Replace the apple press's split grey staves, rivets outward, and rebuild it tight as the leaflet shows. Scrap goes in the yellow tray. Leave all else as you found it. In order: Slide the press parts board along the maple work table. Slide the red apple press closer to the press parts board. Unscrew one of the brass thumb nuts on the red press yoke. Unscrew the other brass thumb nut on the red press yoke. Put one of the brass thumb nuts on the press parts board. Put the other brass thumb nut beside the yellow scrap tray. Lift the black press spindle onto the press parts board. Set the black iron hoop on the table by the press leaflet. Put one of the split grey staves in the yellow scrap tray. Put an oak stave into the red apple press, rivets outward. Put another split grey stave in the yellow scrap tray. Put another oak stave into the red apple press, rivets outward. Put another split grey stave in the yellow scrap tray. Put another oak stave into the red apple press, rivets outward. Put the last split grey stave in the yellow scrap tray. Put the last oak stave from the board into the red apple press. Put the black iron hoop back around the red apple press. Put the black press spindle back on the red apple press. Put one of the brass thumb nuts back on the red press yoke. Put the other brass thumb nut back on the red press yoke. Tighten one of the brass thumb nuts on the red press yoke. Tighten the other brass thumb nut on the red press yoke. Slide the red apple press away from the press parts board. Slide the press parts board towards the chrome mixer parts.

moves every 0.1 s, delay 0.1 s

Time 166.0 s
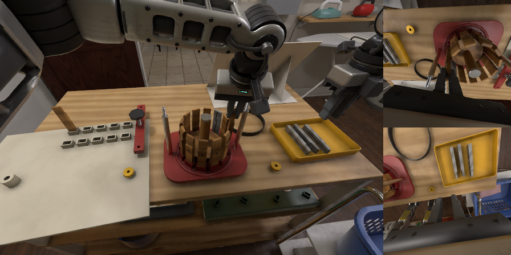C544 R584565331500600500599500515022e614520266 L523569335503596526401500514009e451504309 E505544

L500505500
L500502500
hold
hold
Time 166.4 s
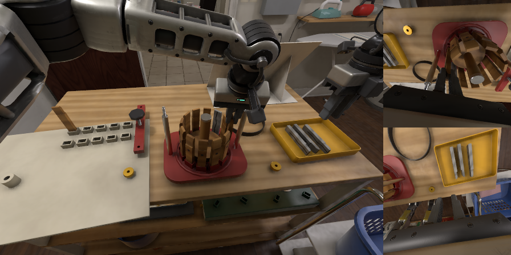C544 R584565331500600500599500515022e614520266 L523572335503596526401500514009e451506309 E505544

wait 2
L500500499
L500503499
L500505499
L500506499
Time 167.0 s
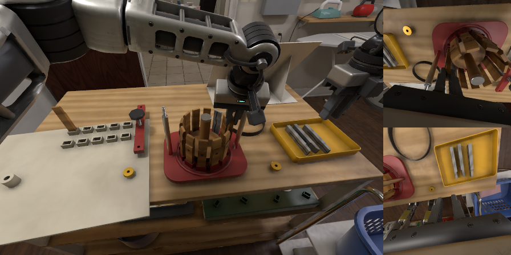C544 R584565331500600500599500515022e614520266 L523573335503596526401500514009e451506309 E505544

L500505500
L500503500
hold
hold
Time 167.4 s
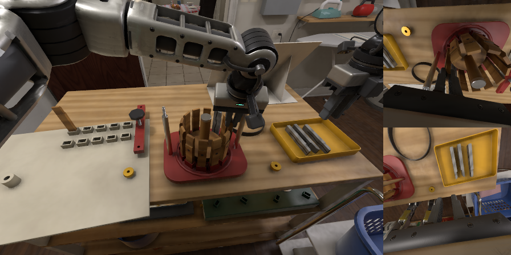C544 R584565331500600500599500515022e614520266 L523575335503596526401500514009e451507309 E505544

L500506500
L500511500
L500512500
L500509500500500500527
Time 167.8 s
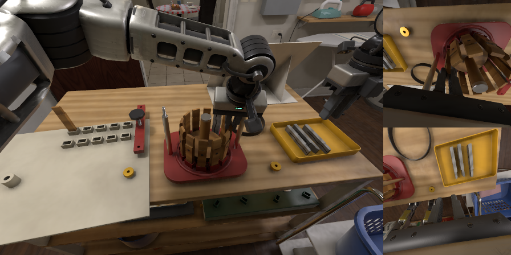C544 R584565331500600500599500515022e614520266 L523578335503596526401500514009e452509310 E505544

L500505500
hold
hold
L500499500
L500492500
